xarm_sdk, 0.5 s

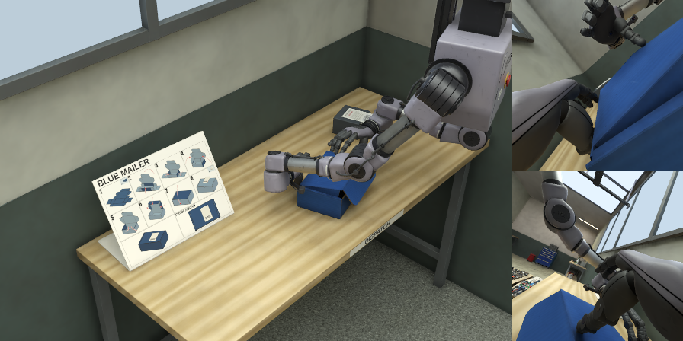R 349 4 167, 13 76 -64, 34 57 74, 90, tips 17 -5 124, 25 99 125, 5 99 125, -16 100 122, -39 98 106. L 493 19 58, -2 -58 -81, 3 81 -58, 90, tips 15 6 124, 25 -99 125, 5 -99 125, -15 -99 121, -38 -94 107. Base. Camera -257 1810 1451, 38 -72 -58, -89 -46 -1
right.set_servo_cartesian([349.3, 3.6, 166.9, 130.8, -10.7, 161.3])
right.set_gripper_position(794)
right.move_thumb(16.6, -5.4, 124.4)
right.move_index(25.3, 99.4, 125.3)
right.move_middle(5.0, 99.0, 125.5)
right.move_ring(-15.5, 99.7, 122.0)
right.move_little(-38.7, 97.6, 105.6)
left.set_servo_cartesian([492.7, 19.3, 58.1, -144.4, 0.3, 177.8])
left.set_gripper_position(796)
left.move_thumb(14.8, 5.8, 124.4)
left.move_index(25.3, -99.1, 125.4)
left.move_middle(5.0, -99.2, 125.3)
left.move_ring(-15.4, -98.9, 121.4)
left.move_little(-38.1, -94.4, 107.0)
base.move(0.0, 0.0, 0.0)

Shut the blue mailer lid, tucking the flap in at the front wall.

right.set_servo_cartesian([330.1, 4.1, 233.9, 130.8, -10.8, 161.3])
right.set_gripper_position(815)
right.move_thumb(15.8, -7.0, 124.1)
right.move_index(25.6, 99.3, 125.3)
right.move_middle(5.0, 98.6, 125.3)
right.move_ring(-15.6, 99.6, 122.0)
right.move_little(-38.6, 97.9, 104.9)
left.set_servo_cartesian([492.6, 19.3, 58.1, -144.4, 0.3, 177.8])
left.set_gripper_position(801)
left.move_thumb(14.9, 6.5, 124.4)
left.move_middle(5.0, -99.3, 125.3)
left.move_ring(-15.6, -98.4, 121.4)
left.move_little(-38.1, -97.0, 105.7)
